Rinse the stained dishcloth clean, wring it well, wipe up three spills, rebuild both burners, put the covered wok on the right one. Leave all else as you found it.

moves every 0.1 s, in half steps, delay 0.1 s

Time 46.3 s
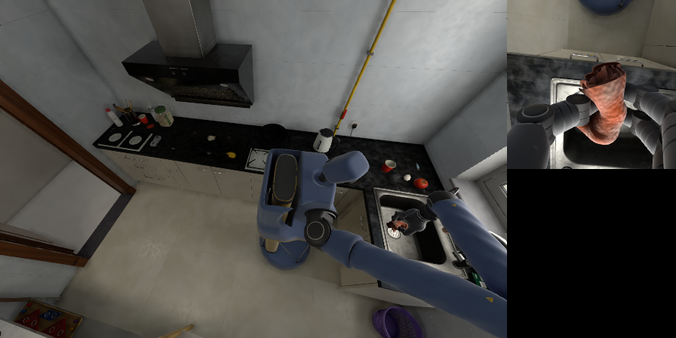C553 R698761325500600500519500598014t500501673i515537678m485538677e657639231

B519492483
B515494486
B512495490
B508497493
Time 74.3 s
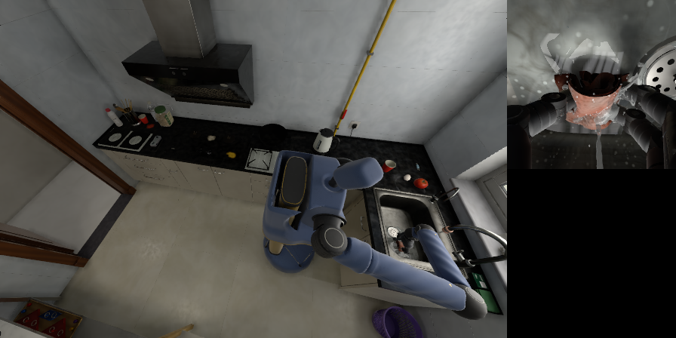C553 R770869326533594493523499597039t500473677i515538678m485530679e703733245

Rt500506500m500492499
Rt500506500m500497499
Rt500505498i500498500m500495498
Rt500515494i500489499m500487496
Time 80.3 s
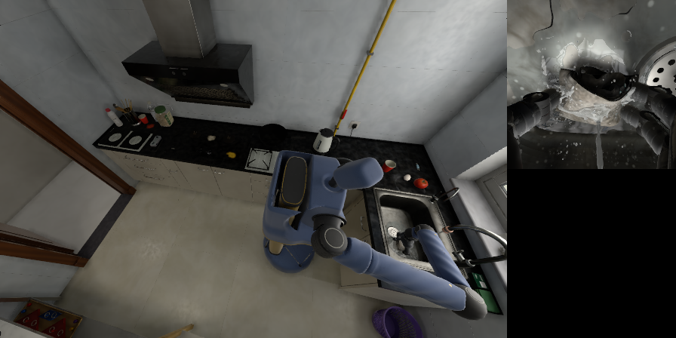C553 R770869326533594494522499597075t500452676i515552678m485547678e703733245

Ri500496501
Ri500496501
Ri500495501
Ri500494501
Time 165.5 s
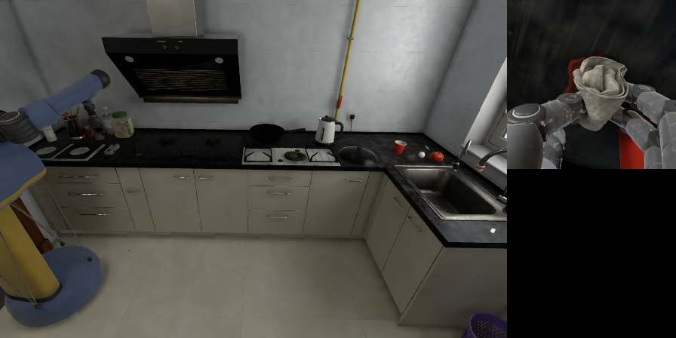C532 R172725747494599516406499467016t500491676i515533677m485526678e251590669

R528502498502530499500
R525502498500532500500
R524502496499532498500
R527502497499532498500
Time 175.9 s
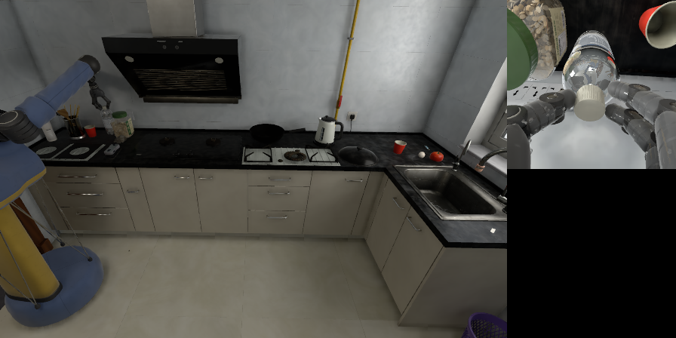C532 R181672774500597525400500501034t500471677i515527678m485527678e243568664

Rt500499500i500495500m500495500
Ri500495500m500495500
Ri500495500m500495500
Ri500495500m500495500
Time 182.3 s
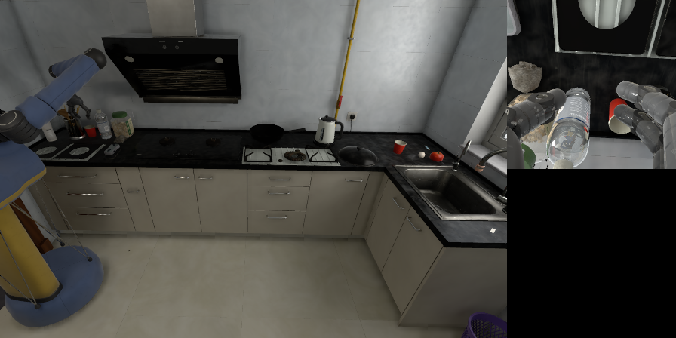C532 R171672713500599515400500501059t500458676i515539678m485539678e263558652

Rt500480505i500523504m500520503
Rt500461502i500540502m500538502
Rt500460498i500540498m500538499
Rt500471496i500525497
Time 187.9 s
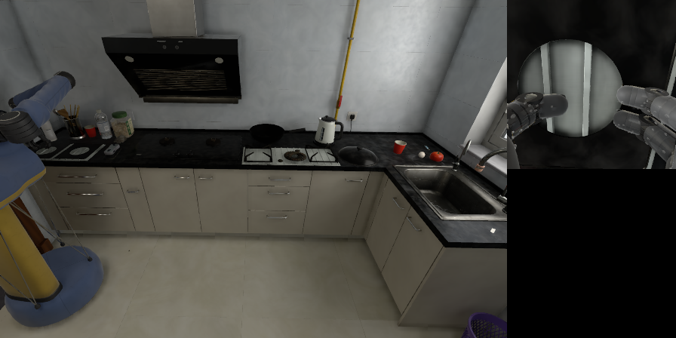C532 R091724681501600500400501503051t500463660i515536662m485536663e189595674

R469468497501500509500e501486497
R484484498501500504500e503500501
Re501506502
hold
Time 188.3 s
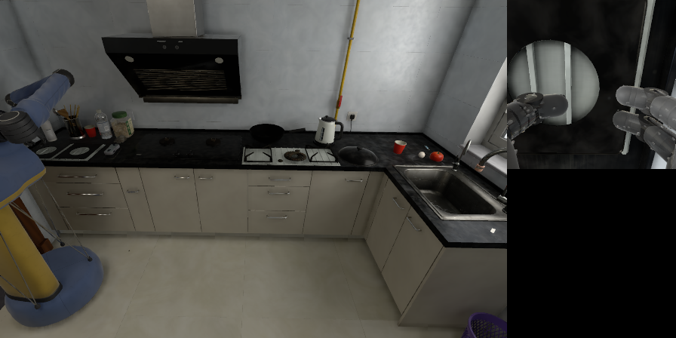C532 R086718681496600500400496503050t500463660i515535662m485536662e190591673

R499498498
R493500497499500498500t500497507i500509513m500508513
R483506497499500496500t500485517i500511515m500510515
R477512498500500493500t500486515m500508511
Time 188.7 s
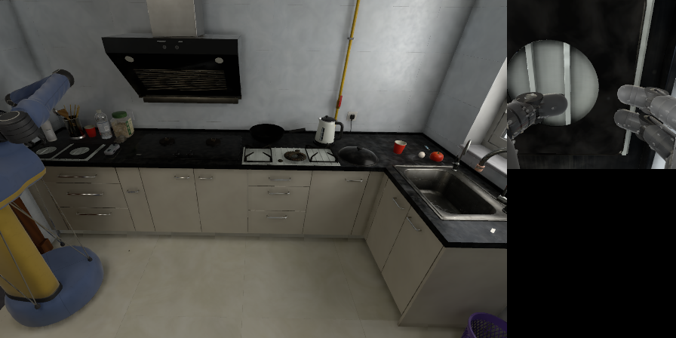C532 R085719681497600500400497503057t500461664i515541669m485541669e189592673

R477512498502500492500i500507505m500507505
R482508498500500493500t500495502
R491502497t500499500i500503502
hold
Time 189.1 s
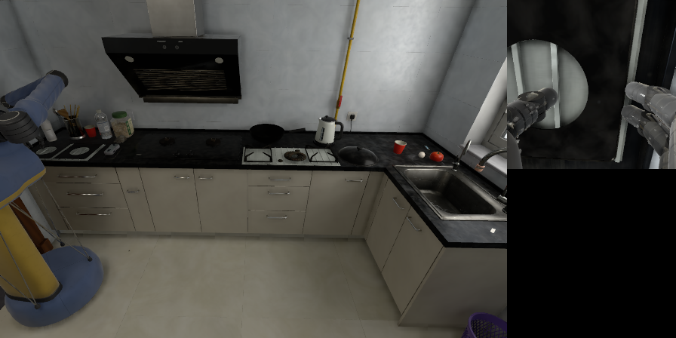C532 R081721681502600499400502503080t500447677i515550677m485549677e180593672

hold
hold
R496510498
R496522498500498500500
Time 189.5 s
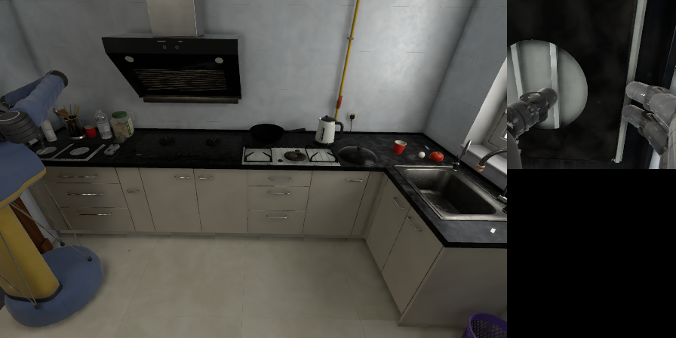C532 R081721681502600500400502503080t500447677i515551678m485550678e179593671

R503520498
R513510498
R524506496502500499500m500501501
R529506497
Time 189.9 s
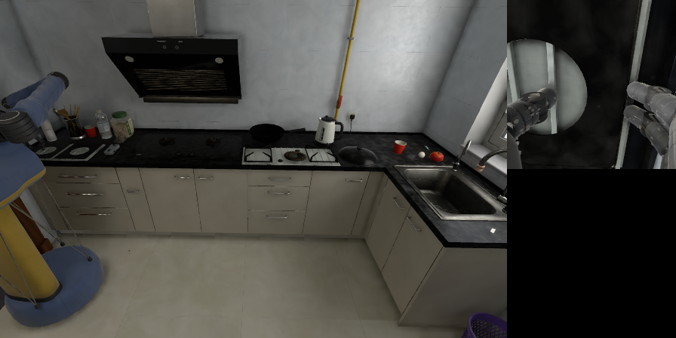C532 R082724681501600500400501502083t500447677i515553679m485553677e180595672

R532508498i500495499m500496501
R532508498i500490499m500492501e514498503
R526508499i500485499m500489501
Ri500480499m500486501
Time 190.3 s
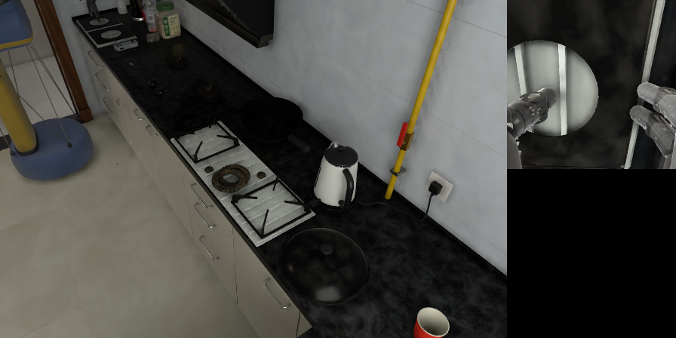C542 R213769949500600501446500584092t500448677i515564678m485560677e263640862

R504506490i500478499m500485502
Ri500476499m500483502
Ri500474498m500483501
Ri500482498m500486500
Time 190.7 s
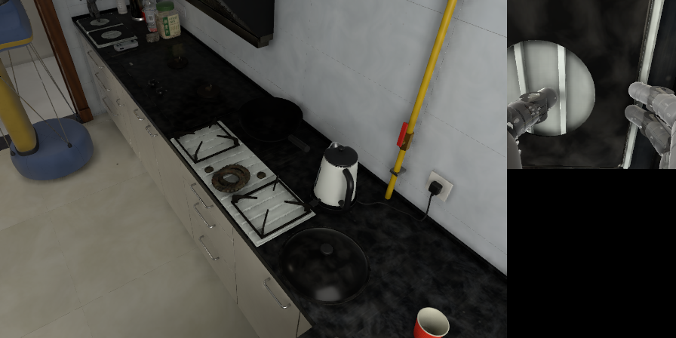C542 R214769948500600501446500584079t500448677i515549677m485549678e263639861

Ri500489499
Ri500493500m500496501
Ri500497500m500500501
Ri500505501m500506502
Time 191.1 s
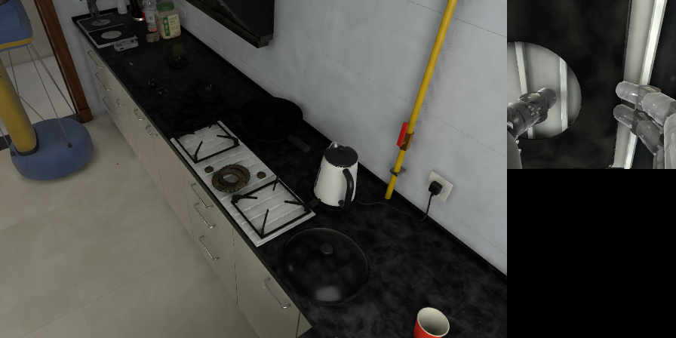C542 R214769948501600500446501584068t500447677i515538677m485539677e263639862

Ri500507501m500508501
Ri500509501m500510501
Ri500508501m500512502
Ri500506501m500514502
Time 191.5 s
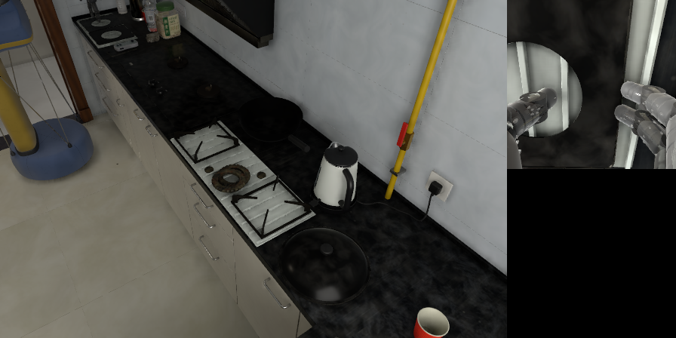C542 R215769947501600500446501584073t500447677i515545678m485541677e263639862

Rt500501500i500498498m500505501
R496486502t500509493i500488485m500501500
R492470508500500500500t500512489i500488484m500500499
R490462514504498504500t500512486i500496492
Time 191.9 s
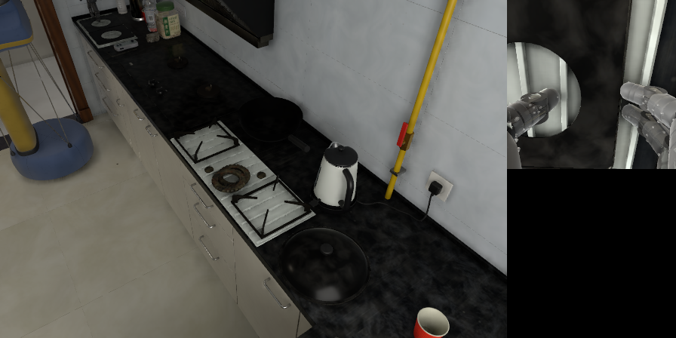C542 R214769948501600499446502584069t500453674i515539670m485550679e262639862

R488464516508498506500t500505492i500499495
R492476510508498504500
Rt500500499
hold
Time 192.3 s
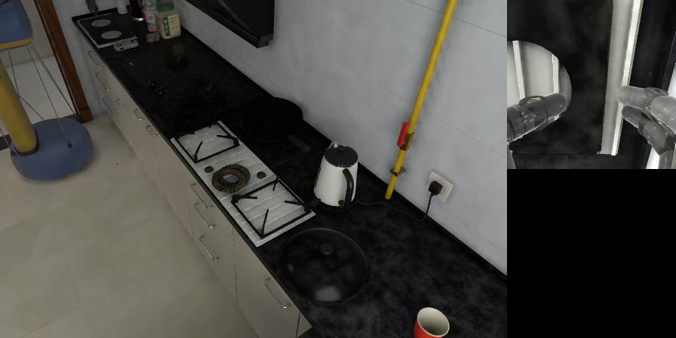C542 R212763951498600503445496583059t500461663i515536662m485550678e263636860

R498498500t500501498
Rt500502499i500499500m500499500
Rt500504504i500495499m500493500
Rt500499502i500499500m500494496
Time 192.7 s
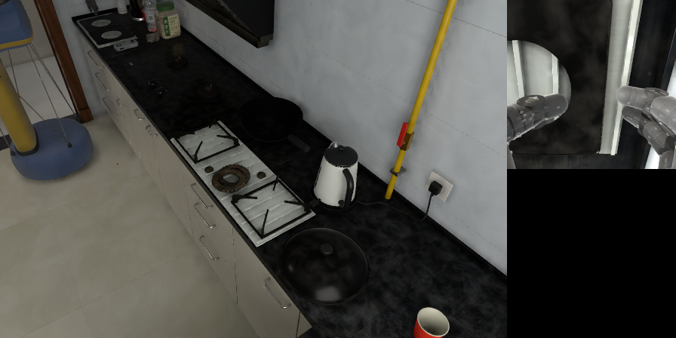C542 R212763951498600503445496583057t500463662i515535661m485549678e264636860

Rt500500497i500501500m500488484
Rt500502499i500498500m500495499
Rt500510498i500492498m500492502
Rt500499499i500502501m500498493
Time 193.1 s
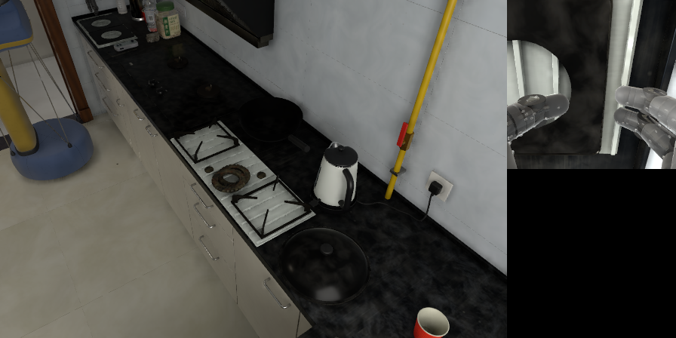C542 R212763951498600503445496583049t500465662i515533661m485539671e264636860

Rt500500501i500499499m500495493
Rt500494500i500506501m500505496
Rm500504499
R500512498t500498498m500501495
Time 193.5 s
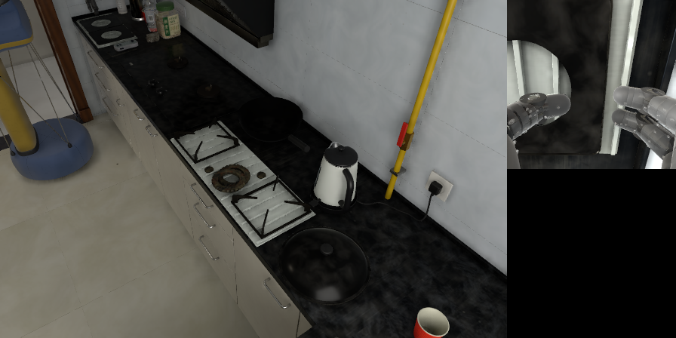C542 R212763951498600503445496583048t500465662i515533661m485536667e264636860

R504536496500496500500
R504548496e504532504
R502544498e502526504
R498532498
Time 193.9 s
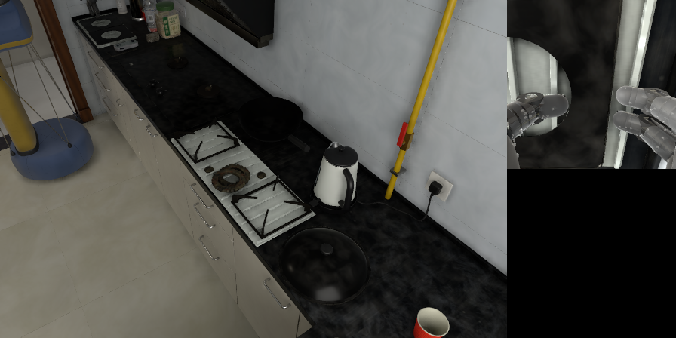C542 R213770950498600503443496582050t500463660i515535661m485536661e264640861

R496524498
R496514500
R498508500
Rt500498502
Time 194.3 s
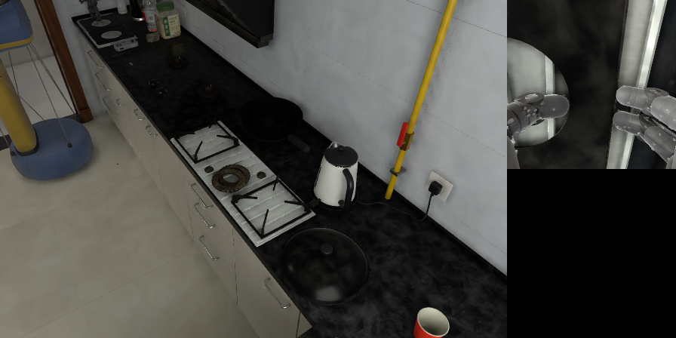C542 R213774950499600503443497582048t500465658i515535661m485536661e264643862

hold
Ri500499499m500499499
Rt500504501i500495499m500495499
Rt500504500m500495499
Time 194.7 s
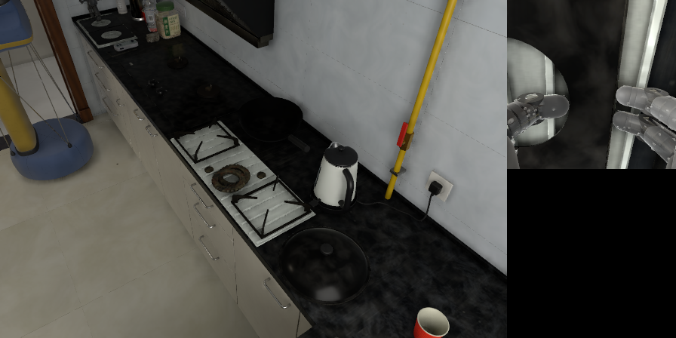C542 R213774950499600502443498582048t500464658i515535661m485535661e263643862

hold
Ri500499499m500499499
Rt500504500i500497499m500497499
hold
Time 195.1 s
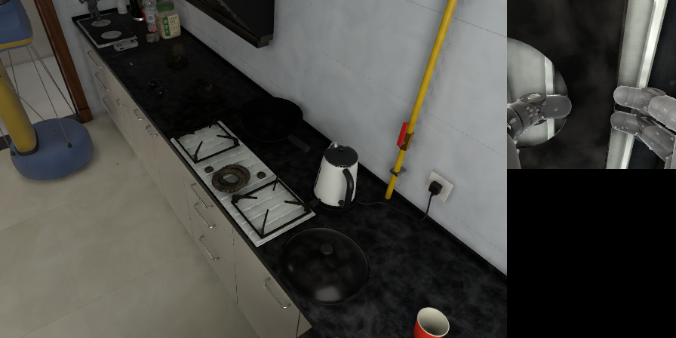C542 R213774950499600502443497582043t500467658i515533660m485533660e263643862

Rt500504500
hold
hold
R496496498
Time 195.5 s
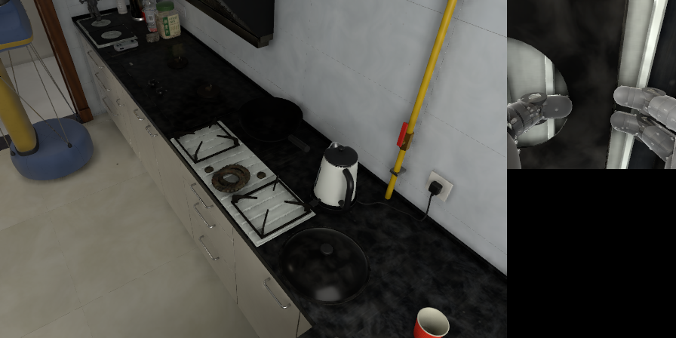C542 R213774950499600503443497582042t500468658i515533660m485533660e264643862

R496488498
R498480500
R498468500
R498452498
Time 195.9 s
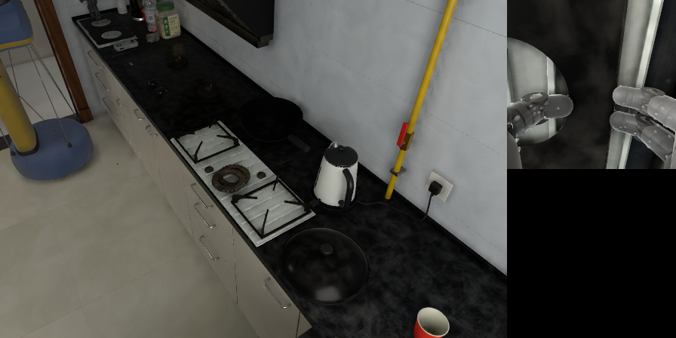C542 R213772950498600503443496582040t500468659i515531660m485531660e264642861

R504438492e506458482
R526438468e522454462
R548452442t500505497e542464440
R566470424e556474422
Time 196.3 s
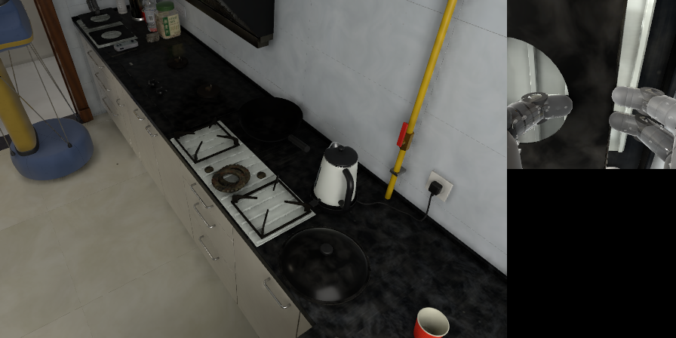C542 R217761946498600504443496582040t500468660i515531660m485531660e267635856

R574480416e558482416
R574484412e556486412
R572484414498500500500e552484410
R572486414e548484408
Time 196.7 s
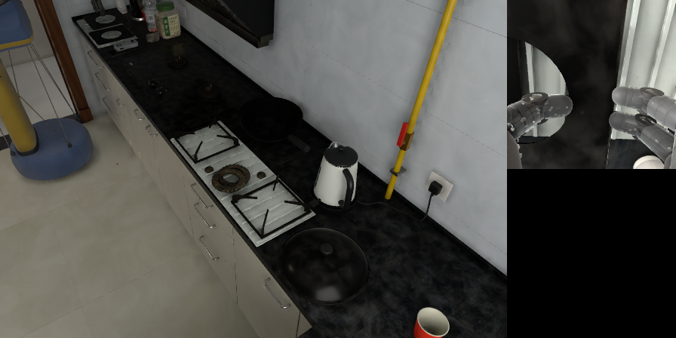C542 R232757928498600504443495582040t500468660i515531660m485531660e279630838

R574484414e542484408
R574486414e538488408
R572486416e534488408
R572486414e530488404
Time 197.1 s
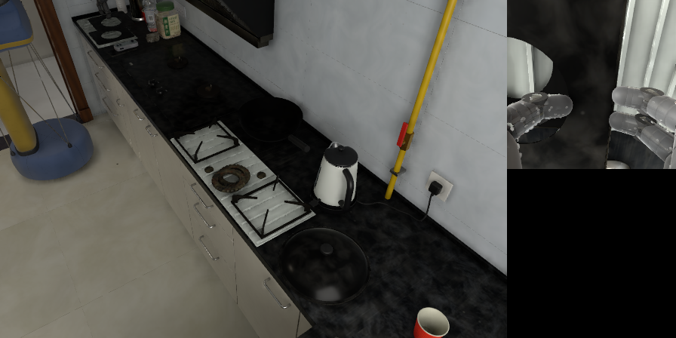C542 R248754910497600505443495582040t500468660i515531660m485531660e289627817

R570488414e526490404
R566490412e522492406
R566490410498502498500e520492402
R566492408e516494398
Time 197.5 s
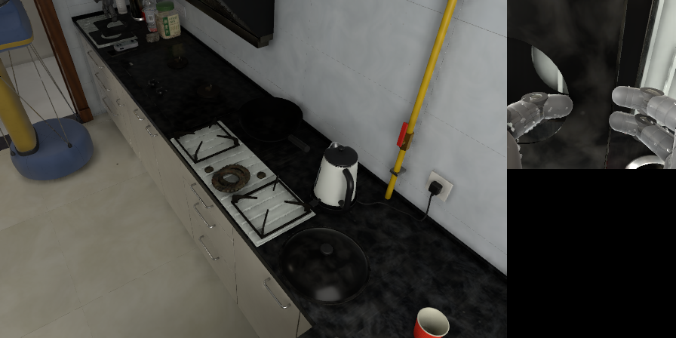C542 R264753891497600505443495582040t500468660i515531660m485531660e295624795

R564494406e512498400
R562496406e508498400
R560496406e504498402
R558496406e502504400
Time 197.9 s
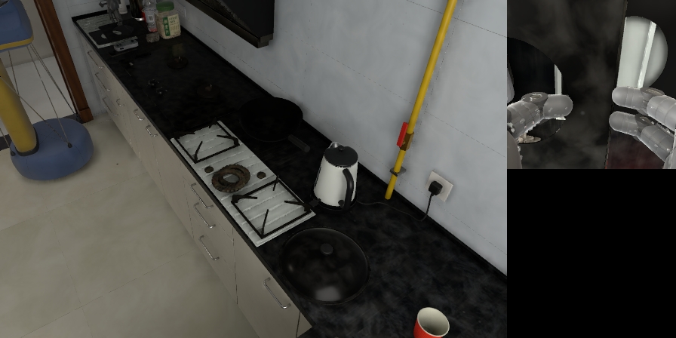C542 R278752871498600505444494583040t500468660i515531660m485531660e298623772

R560496406e498506400
R564498408e494506404
R570498412e492508410
R576500418e492512418
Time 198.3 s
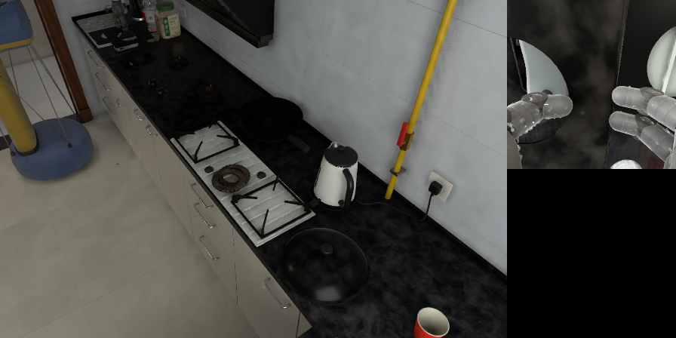C542 R292753851497600505444494583040t500468660i515531660m485531660e298624749

R582502424e490510428
R584506430e490510442
R590506434498502498500e492514452
R594508440e494514462
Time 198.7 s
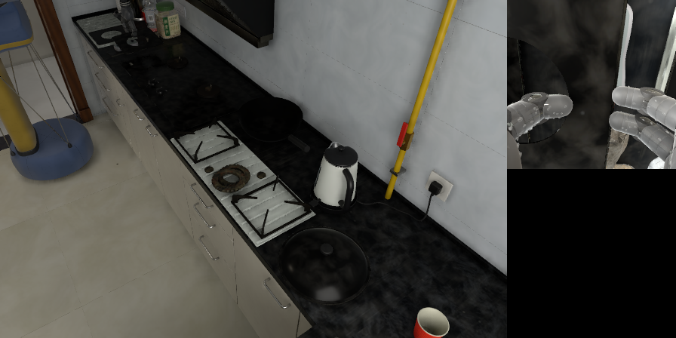C542 R310754835497600505444494583040t500468660i515531660m485531660e296626733

R598508444e496512474
R598510448e498512482
R596508450e502528480
R596510448e506544482
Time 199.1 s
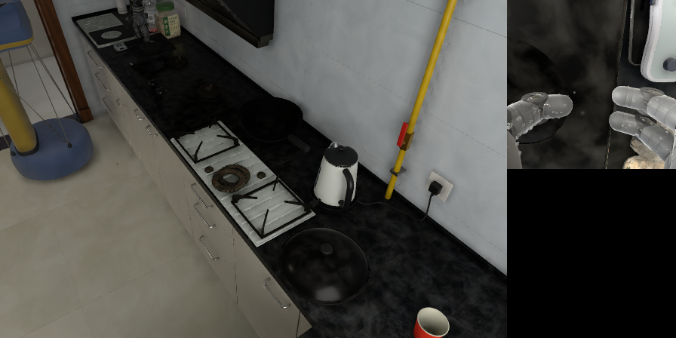C542 R331757823497600505444494583040t500468660i515531660m485531660e294629726

R598510446e506536490
R598510448e506520504
R596508448e506514510
R594508450e508514516
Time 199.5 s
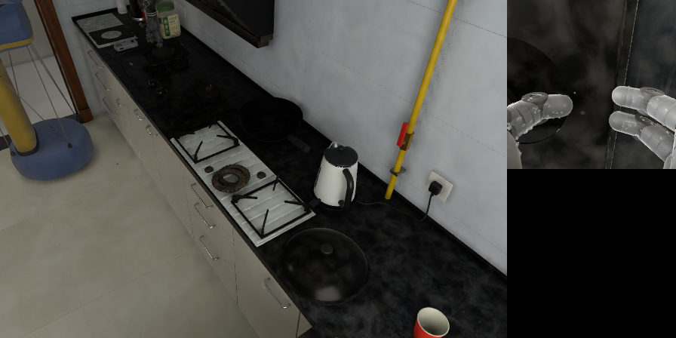C542 R353760811497600505444494583040t500468660i515531660m485531660e295635723

R588506454500502496500e510514522
R572504464e510516522
R550500476e510524516
R524496488
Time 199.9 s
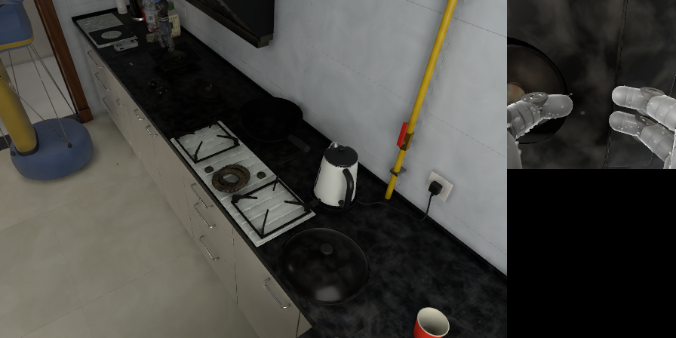C542 R370763802497600506445493583040t500468660i515531660m485531660e297638726

hold
hold
hold
R498494502496500498500
